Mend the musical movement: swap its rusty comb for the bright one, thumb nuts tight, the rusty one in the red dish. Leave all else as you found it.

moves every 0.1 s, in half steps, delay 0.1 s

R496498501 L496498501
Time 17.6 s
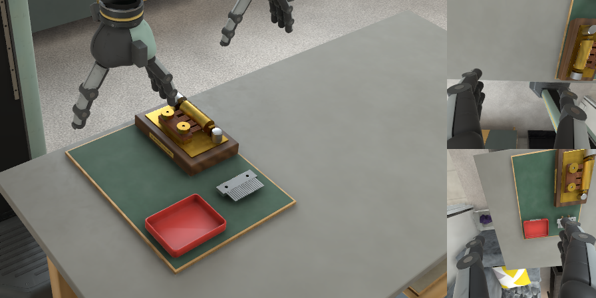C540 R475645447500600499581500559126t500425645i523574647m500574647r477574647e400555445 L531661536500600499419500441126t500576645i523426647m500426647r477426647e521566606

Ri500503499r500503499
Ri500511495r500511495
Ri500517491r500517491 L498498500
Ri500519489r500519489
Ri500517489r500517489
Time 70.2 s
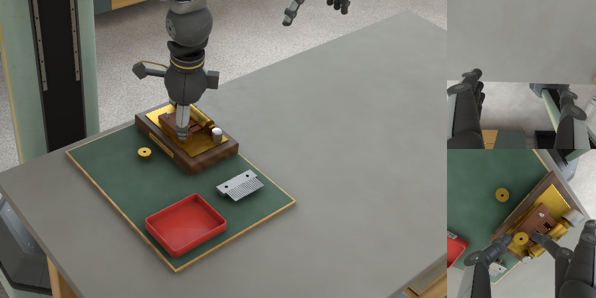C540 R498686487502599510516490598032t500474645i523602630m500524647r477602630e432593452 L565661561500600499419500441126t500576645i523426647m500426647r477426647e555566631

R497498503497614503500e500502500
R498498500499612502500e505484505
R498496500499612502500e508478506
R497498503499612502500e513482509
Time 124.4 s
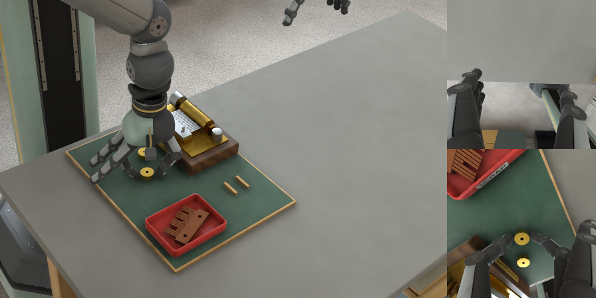C540 R483699467499600500402499481027t500477645i523599633m500522647r477598633e426581451 L565661561500600499419500441126t500576645i523426647m500426647r477426647e555566631

Rt500504500m500495500
Rt500502500m500496499r500504496
Rt500505499i500502499m500491497r500502498
Rt500508497i500498502m500486494r500499501
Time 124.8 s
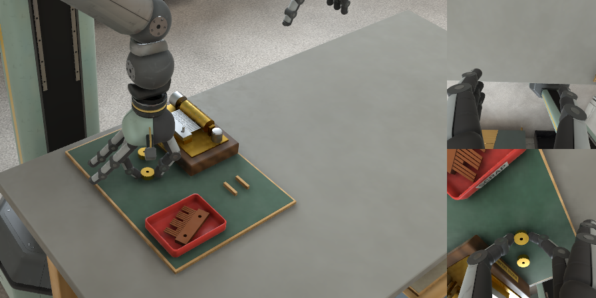C540 R483699467499600500402499481021t500479645i523599633m500518647r477598633e426581451 L565661561500600499419500441126t500576645i523426647m500426647r477426647e555566631

Rt500509497i500495504r500496503
Rt500510496i500493505m500487495r500495504
Rt500510497i500493505r500495504
Ri500494504r500495504
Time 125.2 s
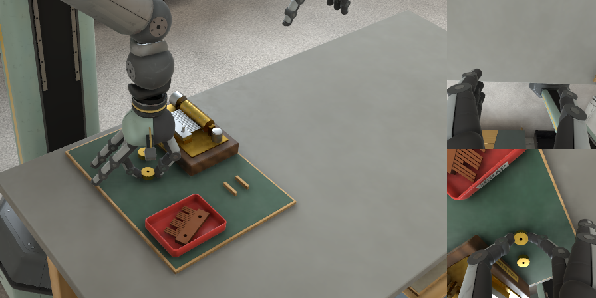C540 R483699467499600500402499481018t500480644i523593637m500516646r477594637e426581451 L565661561500600499419500441126t500576645i523426647m500426647r477426647e555566631

Ri500493504
hold
R496496501i500494504
R496478499i500494503
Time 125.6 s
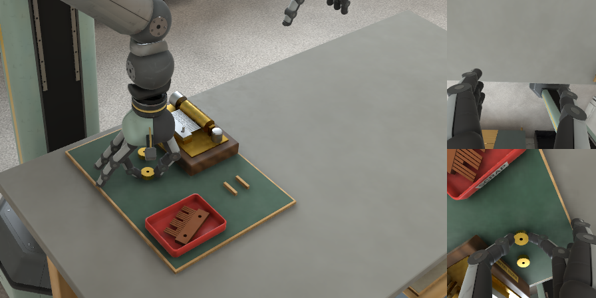C540 R483699467499600500402499481018t500481644i523586641m500517646r477588641e426581451 L565661561500600499419500441126t500576645i523426647m500426647r477426647e555566631

R498460499500496500500
R500448500500472498500i500498501
R499444502500444500500i500497501
R500446506500420500500e492466508
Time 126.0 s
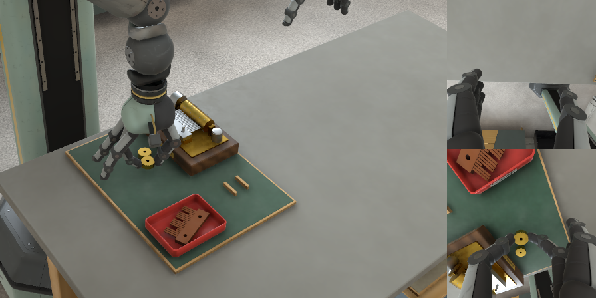C540 R483690467500600499406500467018t500481644i523582644m500517646r477588641e424576452 L565661561500600499419500441126t500576645i523426647m500426647r477426647e555566631

R503454512502404500500
R507466519502396500500
R513476528500394500500
R519488541500394500500
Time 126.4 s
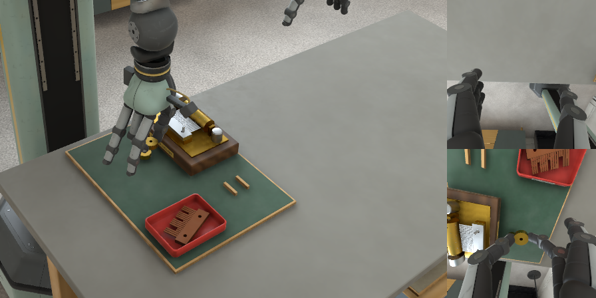C540 R484682470500600499451499413018t500481644i523579645m500517646r477588641e423568455 L565661561500600499419500441126t500576645i523426647m500426647r477426647e555566631

R520494545502396500500
R517498543502406500500
R516498537501420498500e531482531
R511498528501440498500
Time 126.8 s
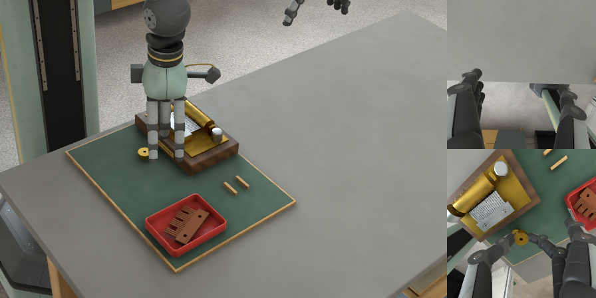C540 R489681479500600499523500403018t500481645i523579645m500517646r477588641e430562462 L565661561500600499419500441126t500576645i523426647m500426647r477426647e555566631

R507498519500460500500
R501500510500480500500
R499498502
hold
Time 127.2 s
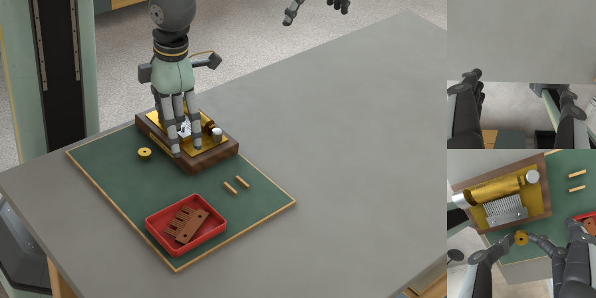C540 R491681483500600500547500412018t500481645i523579645m500517646r477588641e434560466 L565661561500600499419500441126t500576645i523426647m500426647r477426647e555566631

hold
hold
R512498507
R527498516
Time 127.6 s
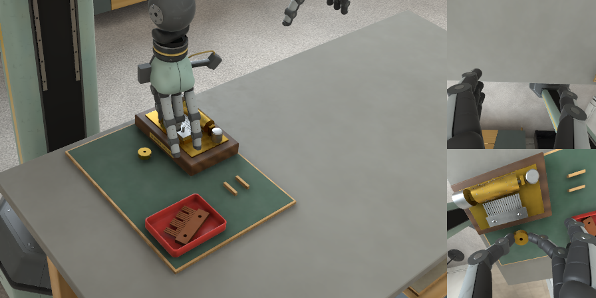C540 R491681483500600500546500411018t500481645i523579645m500517646r477588641e434560466 L565661561500600499419500441126t500576645i523426647m500426647r477426647e555566631

R532500519500498500500
R527500518
R516504513
R505508505
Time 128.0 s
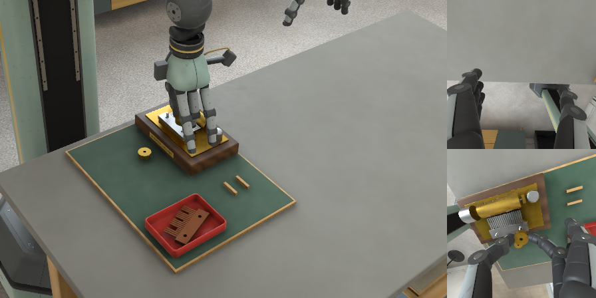C540 R498681486500600500547500412018t500481645i523579645m500517646r477588641e439562469 L565661561500600499419500441126t500576645i523426647m500426647r477426647e555566631

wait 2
R498498500
hold
R498500500
R496502501
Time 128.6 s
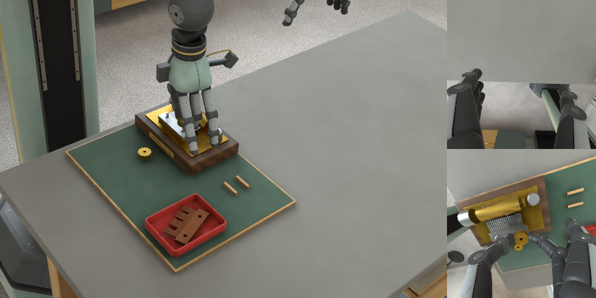C540 R498682487500600500547500412018t500481645i523579645m500517646r477588641e440563469 L565661561500600499419500441126t500576645i523426647m500426647r477426647e555566631

R496506501
R498508500
R498510500
R498510500
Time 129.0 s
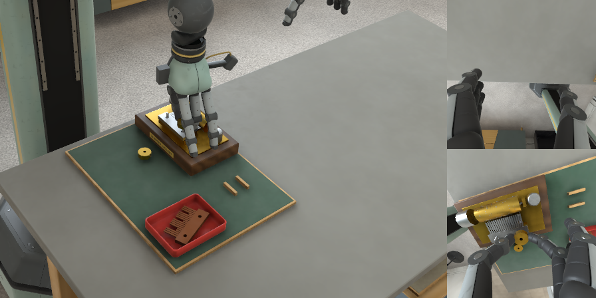C540 R498684487500600500547500412018t500481645i523579645m500517646r477588641e441564469 L565661561500600499419500441126t500576645i523426647m500426647r477426647e555566631

R498508500
R498504499t500510496i500499500m500488496
R498500499
hold
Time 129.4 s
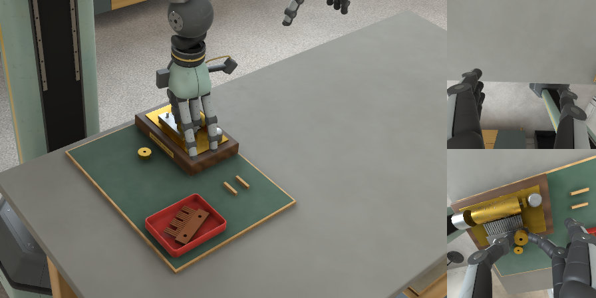C540 R498686487500600500547500412018t500480645i523578645m500516646r477588641e442565469 L565661561500600499419500441126t500576645i523426647m500426647r477426647e555566631

hold
R498500499498528500500
R498500499498558499500
R498500499500586498500
R496500499500606500500
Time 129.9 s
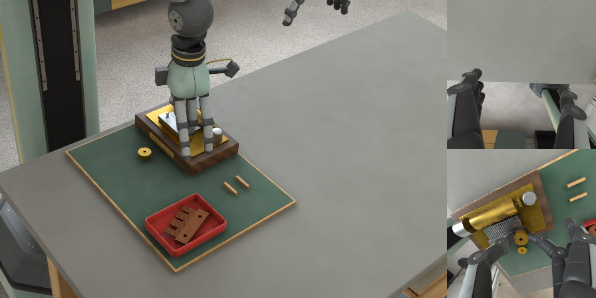C540 R498686487500600499528499404018t500481644i523577645m500516646r477588641e441566467 L565661561500600499419500441126t500576645i523426647m500426647r477426647e555566631

R496500499500614500500
R498500499500614500500
R496500499500616500500e496530484
R496500499500616500500
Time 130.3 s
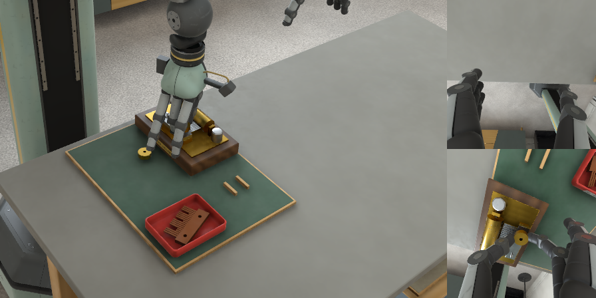C540 R498686487500600499449500414018t500481644i523577645m500516646r477588641e439573462 L565661561500600499419500441126t500576645i523426647m500426647r477426647e555566631

R496500499500616500500
R496502499500616502500
R496502499499616502500
R496500499499614504500
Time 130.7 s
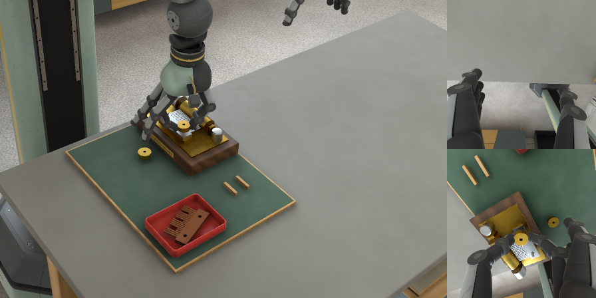C540 R498686487500600500401500483018t500481644i523577645m500517646r477588641e437580459 L565661561500600499419500441126t500576645i523426647m500426647r477426647e555566631

R496500499501614506500e505530497
R498502499504614509500e504514499
R496502499509616510500e497512495
R496502499508614508500
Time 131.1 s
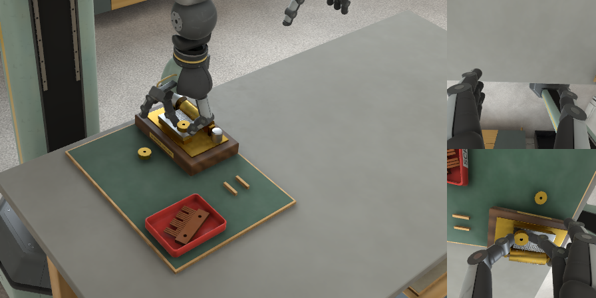C540 R498686487497600503423496564018t500481644i523577645m500517646r477588641e438585457 L565661561500600499419500441126t500576645i523426647m500426647r477426647e555566631

R496502499505614505500
R494502500502616501500
R494502501500612500500e474530480
R494502501500610500500e483510490
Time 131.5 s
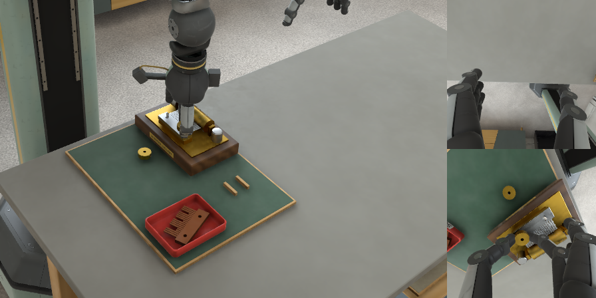C540 R498686486500600510499490600018t500482643i523577645m500518647r477588641e433592453 L565661561500600499419500441126t500576645i523426647m500426647r477426647e555566631

R497500503498610500500e490500494
R497500503497608503500
R497500503497608503500e507494504
R499500502499610502500e513486509
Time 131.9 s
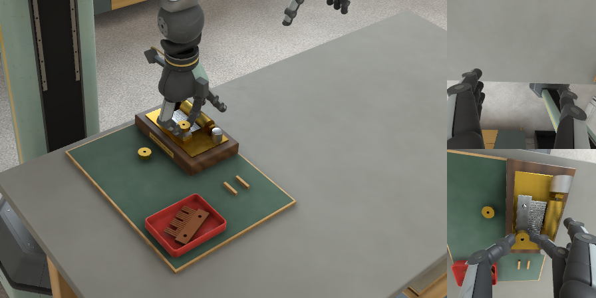C540 R498686487506600506573491568018t500482643i523577645m500518647r477588641e430594451 L565661561500600499419500441126t500576645i523426647m500426647r477426647e555566631

R498500500499612502500e513484509
R498500500498614500500e518482514
R500500500501614504500e520484515
R500500498504612507500e526484520
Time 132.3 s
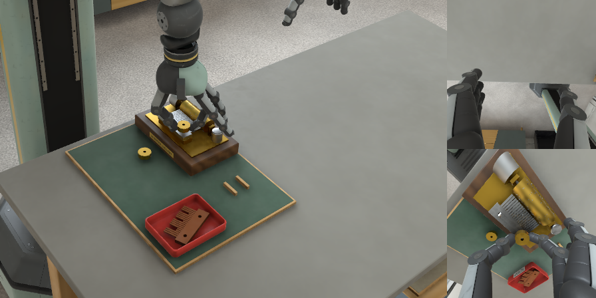C540 R498686487507600499599493492018t500482643i523577645m500518646r477588641e433590453 L565661561500600499419500441126t500576645i523426647m500426647r477426647e555566631

R500500498504580507500
R498500499501536504500e510494508
R498500499
hold
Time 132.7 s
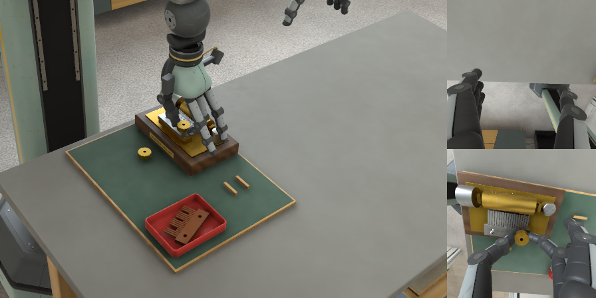C540 R498686487502600499579498438018t500481644i523577645m500517646r477588641e436588455 L565661561500600499419500441126t500576645i523426647m500426647r477426647e555566631

Rt500508497m500488496r500501499
R498498499500494500500t500504499m500495499r500501500
R498496499500488500500t500499500m500500501
R496496501500484498500m500501500r500501499
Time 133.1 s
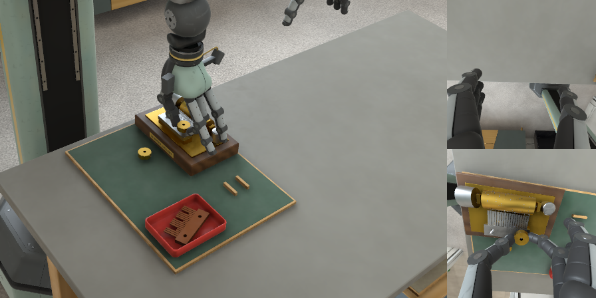C540 R498686487502600499579497439018t500481644i523577645m500517646r477586642e436587456 L565661561500600499419500441126t500576645i523426647m500426647r477426647e555566631

R496498501497478497500
R496498501499448494500t500500499m500501499r500499501
R496498501499410494500t500498500i500502499m500502500e489480497
R496498499499388494500t500496500m500504500r500500501
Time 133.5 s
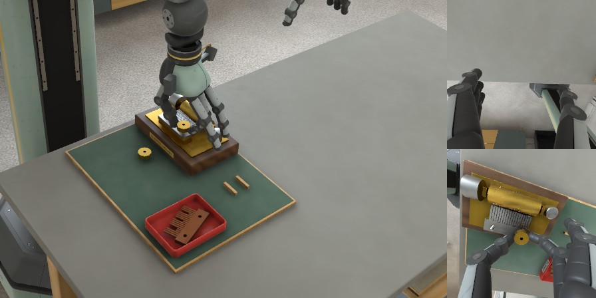C540 R498686487505600498591495458022t500479644i523577645m500519647r477587641e435586455 L565661561500600499419500441126t500576645i523426647m500426647r477426647e555566631

R498498500501384496500m500504499r500501499e495476503
R498498500501382498500t500498500i500506497r500505497
R498498500503382497500t500499500i500512494m500502500r500509493
R498498499503382497500t500499501i500518490r500509494e502478508
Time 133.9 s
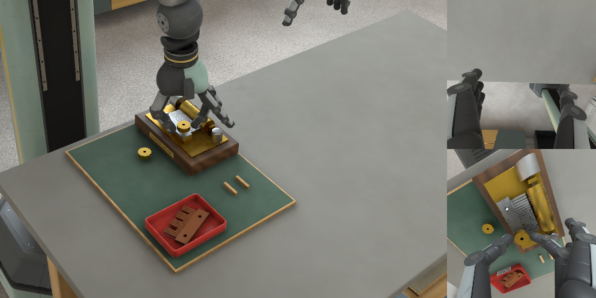C540 R498685487507600503591492541029t500476644i523580644m500523646r477586642e433580455 L565661561500600499419500441126t500576645i523426647m500426647r477426647e555566631

R498500499503382497500i500513492r500513490e510472516
R500498500503384497500i500511491
R500498500501384498500t500499500i500507494r500507494e526470530
R500498500500382498500r500504496
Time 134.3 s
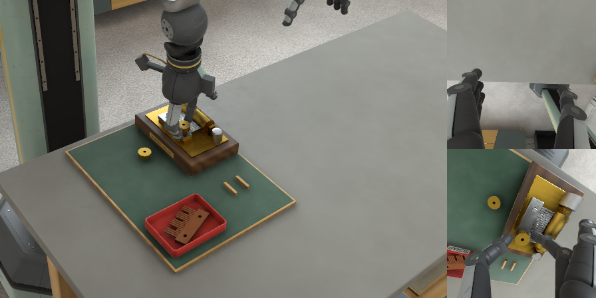C540 R498686487503599510526490596031t500475645i523596634m500524646r477598634e434575458 L565661561500600499419500441126t500576645i523426647m500426647r477426647e555566631

R498498500498382499500r500503497
R498498500495382495500e533462549
R497498503492384492500e521472534
R495496503492384492500i500501500
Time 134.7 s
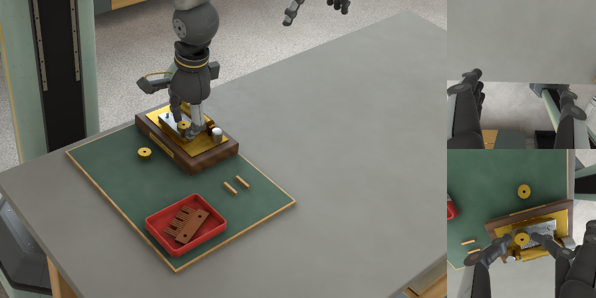C540 R498686487496600507442492581032t500474645i523602629m500524646r477598633e441567467 L565662561500600499419500441126t500576645i523426647m500426647r477426647e555566631

R496498501496384491500e501492506
R498498499498382492500
R496500501499382496500
R498498500500384498500i500501499
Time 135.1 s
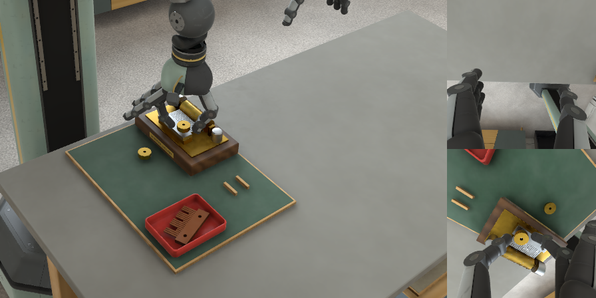C540 R498685487499600500400499507032t500474645i523602630m500524646r477599633e442564470 L565661561500600499419500441126t500576645i523426647m500426647r477426647e555566631

R498498500500382500500e508488516
R498498500500384500500
R498498500502384500500e503498505
R496498501502384500500e499506494
